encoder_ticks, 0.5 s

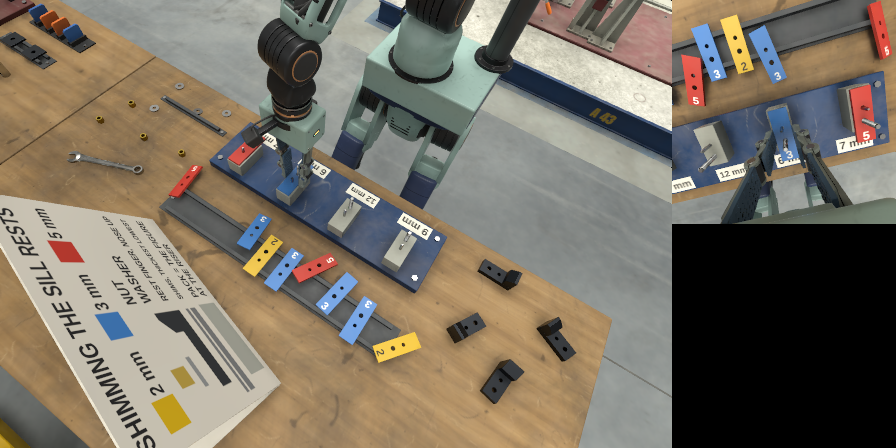R joints 4 20 -8 125 5 36 -16, 406 -78 76, -1 0 -100, 0 -100 0, 29. Torso joints 381. Base. Camera 752 194 689, -43 -20 -88, -55 83 8
2094,2279,1951,3467,2103,2453,1866,29,381,0,0,2048

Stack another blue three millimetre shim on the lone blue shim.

2094,2275,1951,3466,2101,2458,1867,41,381,0,0,2048
